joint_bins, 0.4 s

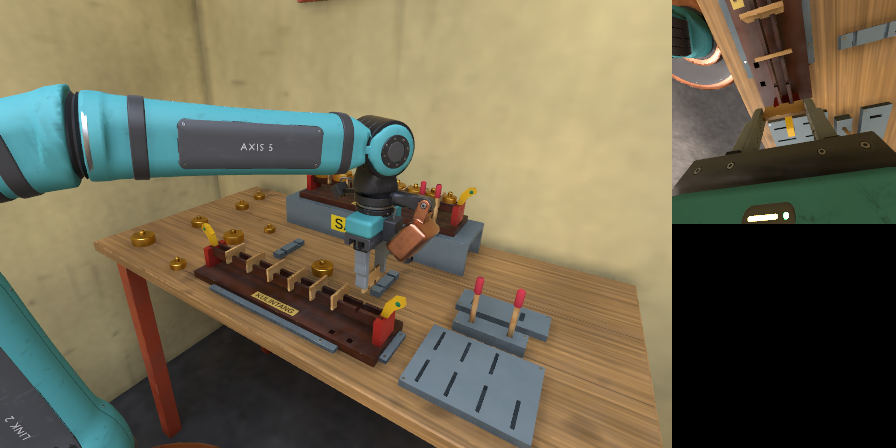R joints 5 -17 113 0 84 61, 485 -36 145, 0 -1 -100, 91 41 0, 55. Base. Camera 148 -459 479, 48 78 -41, 85 -52 1

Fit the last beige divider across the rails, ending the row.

125 128 138 128 119 131 104 128 128 128
